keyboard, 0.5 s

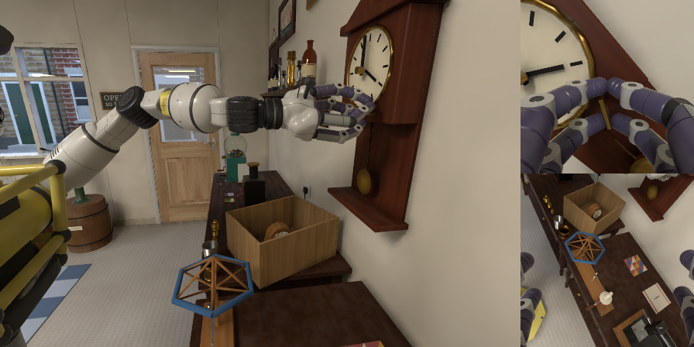R -314 4 218, 47 61 64, 88 -31 -35, 202, tips 29 -117 235, 29 116 235, -29 116 235, -29 -116 235. L 287 28 706, 99 -1 14, 11 68 -72, 0, tips 30 10 235, 29 -12 235, -29 -12 234, -29 18 235. Camera 1479, 0 29 96, 100 1 0

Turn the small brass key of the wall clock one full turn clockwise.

L> d1 f7 s3 i47 j7 index 0 -1 0
